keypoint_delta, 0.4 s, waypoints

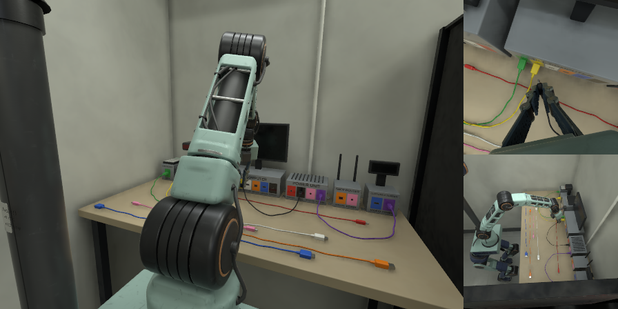R 45 294 912, -4 95 31, 99 -2 16, 11. Base. Camera 363, 0 19 98, 100 -2 0

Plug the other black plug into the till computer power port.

R555484464536499507515500489
